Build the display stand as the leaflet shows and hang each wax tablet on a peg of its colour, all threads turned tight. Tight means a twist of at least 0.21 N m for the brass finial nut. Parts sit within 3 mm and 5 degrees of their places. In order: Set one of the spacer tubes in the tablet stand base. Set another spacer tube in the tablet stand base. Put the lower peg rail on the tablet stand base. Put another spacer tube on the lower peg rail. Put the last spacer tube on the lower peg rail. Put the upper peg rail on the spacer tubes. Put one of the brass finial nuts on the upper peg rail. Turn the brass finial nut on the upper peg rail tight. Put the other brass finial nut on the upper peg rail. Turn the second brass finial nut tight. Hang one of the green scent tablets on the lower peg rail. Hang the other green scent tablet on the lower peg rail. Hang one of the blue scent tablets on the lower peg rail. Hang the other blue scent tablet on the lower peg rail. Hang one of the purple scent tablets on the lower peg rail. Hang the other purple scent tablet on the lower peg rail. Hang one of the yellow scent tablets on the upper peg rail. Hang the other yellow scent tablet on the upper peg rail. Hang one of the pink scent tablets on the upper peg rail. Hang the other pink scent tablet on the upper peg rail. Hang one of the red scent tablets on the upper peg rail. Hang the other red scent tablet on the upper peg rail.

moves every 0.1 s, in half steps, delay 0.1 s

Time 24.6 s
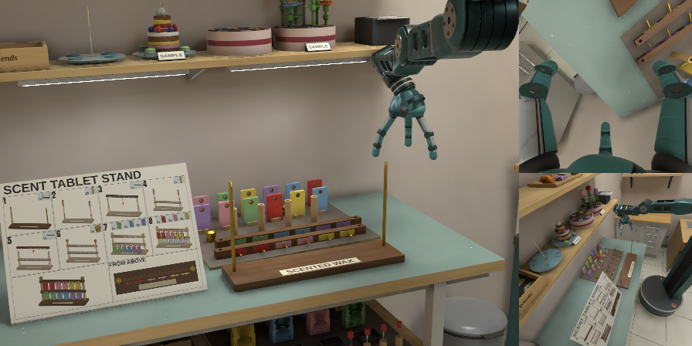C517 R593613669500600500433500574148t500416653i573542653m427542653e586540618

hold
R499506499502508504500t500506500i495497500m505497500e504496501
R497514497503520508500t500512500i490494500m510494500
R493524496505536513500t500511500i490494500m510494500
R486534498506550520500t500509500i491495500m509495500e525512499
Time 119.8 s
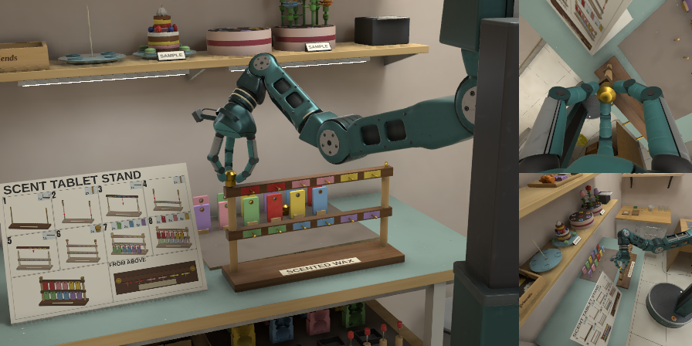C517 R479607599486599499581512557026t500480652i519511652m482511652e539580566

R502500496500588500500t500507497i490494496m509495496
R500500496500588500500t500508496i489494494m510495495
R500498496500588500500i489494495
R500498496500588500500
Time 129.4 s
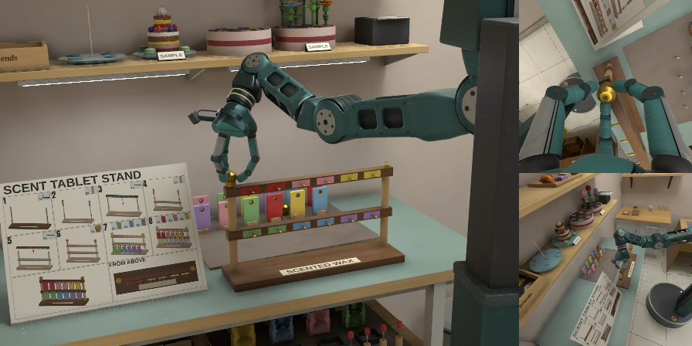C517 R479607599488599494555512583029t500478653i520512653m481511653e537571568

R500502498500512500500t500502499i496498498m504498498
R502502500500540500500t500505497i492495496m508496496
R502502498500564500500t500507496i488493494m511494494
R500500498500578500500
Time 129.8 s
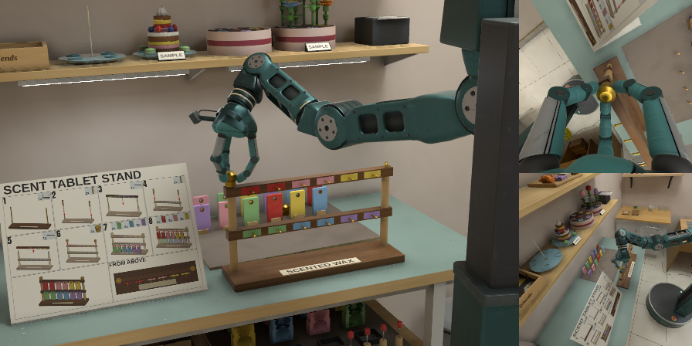C517 R479607599487599496568512573026t500479652i519511653m482510652e538573568

R500500498500584500500
R502500498500586500500
R502500496502588500500
R500500496502590500500
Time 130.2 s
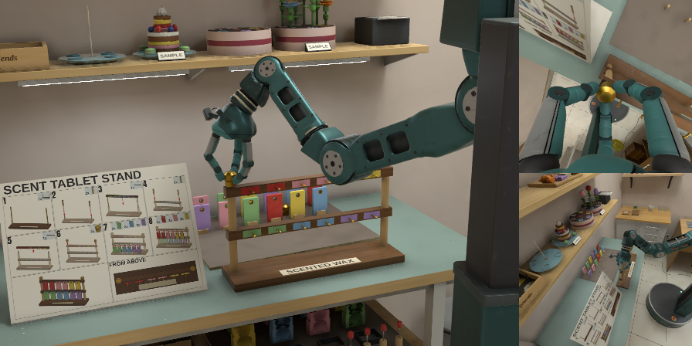C517 R479607599487599503596512527025t500480652i519511652m483510652e540590562

R500500498500590500500
R502498498500578500500
R502498498500554500500
R502498498500530498500
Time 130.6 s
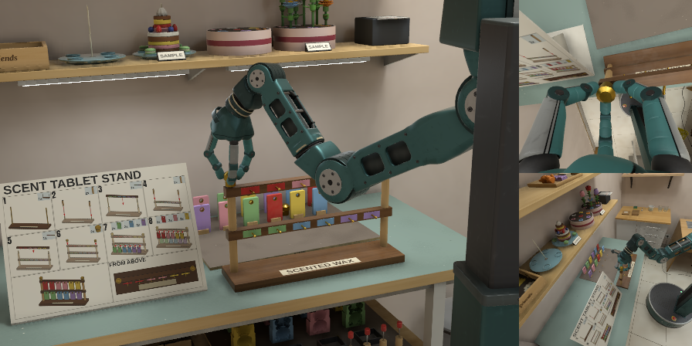C517 R479607599492599511591512459025t500480652i519511652m483510652e537596554

R502498498500512498500
hold
hold
R504498498500486500500t500504498i494496497m505497498
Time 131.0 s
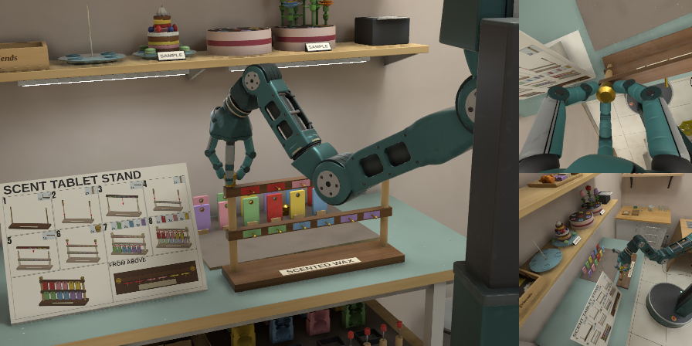C517 R479607599493599512586512451025t500480652i519511652m483510652e536597552

R504498498500470500500t500501500i499500500m501500500
R504500498500446498500t500499500i501500500m499500500
R504500500500422498500t500499500i501501500m499501500
R504500502500412500500t500498500i502501500m498501500
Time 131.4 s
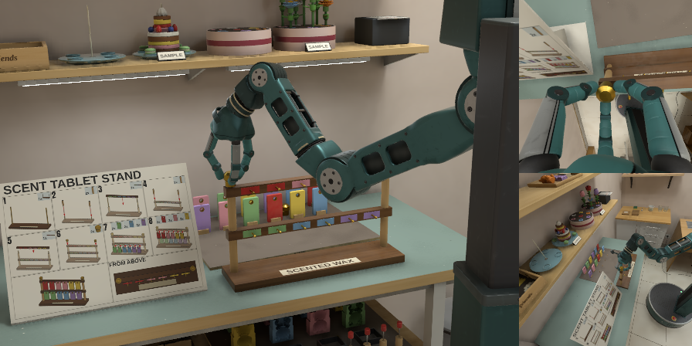C517 R479607599490599510597512479028t500477653i520512653m482510652e537596554

R502500502498410500500m498501500
R500498502498410500500t500499499
R500498502498412500500m499501500
R500498502498416502500t500499500m498501500
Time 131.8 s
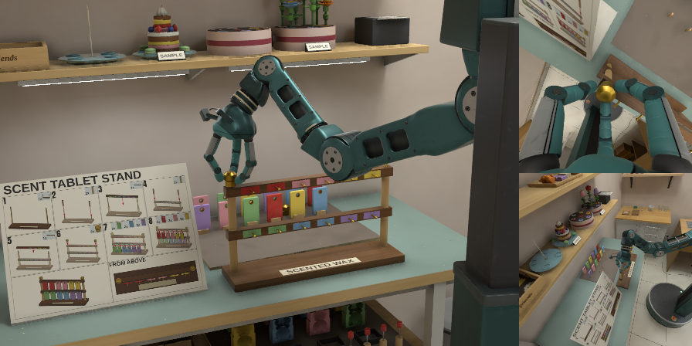C517 R479607599487599501589511545032t500476652i522513653m480511652e540588563

R500500504500422502500i498499500m500500501
R500500502500438500500t500503501i495497500m504498501
R500500500500458500500t500504500m504498500
R500500500500486500500t500505500i498499500m504497500
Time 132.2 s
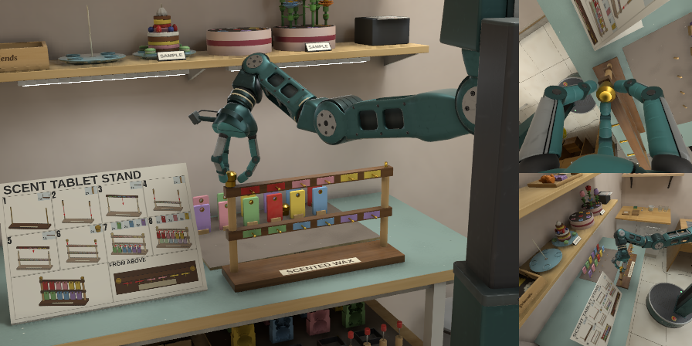C517 R480607599488599494555512583030t500477653i520512653m481511653e537571568

R500500498500514500500t500501499i496498498m503498498
R500500498500540500500t500504498i492495496m507496496
R500500498500562500500t500506497i489494495m510494495
R500500498500578500500t500505498i491495496m508495496
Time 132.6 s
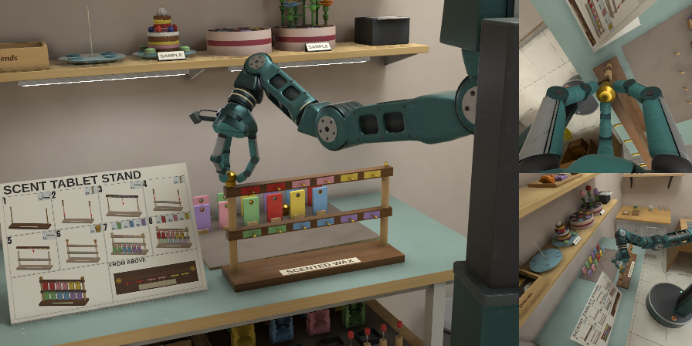C517 R479607599487599496567512573027t500479652i519511653m482510652e538574568

R500500496500584500500
R500500496500588500500
R500500498500588500500t500506497i490494495m509495496
R500500498500588500500i489494495m510495496
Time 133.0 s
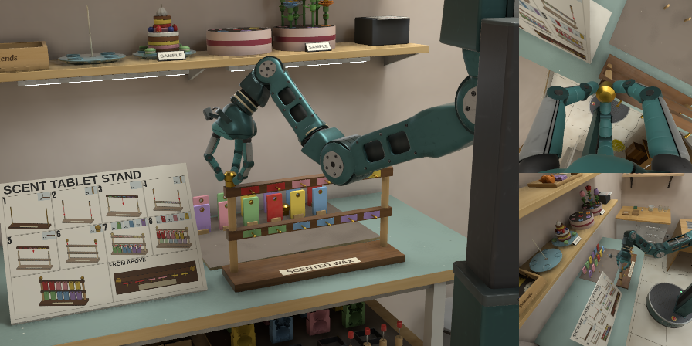C517 R479607599487599504598512518026t500479652i519511653m483510652e540590561

R500500498502590500500t500508497i488493494m511494495
R500498498502578500500t500507498i489494495m510495496
R500498498500554500500t500508497i488493494m511494495
R500498498500524500500t500504498i493496497m506497497
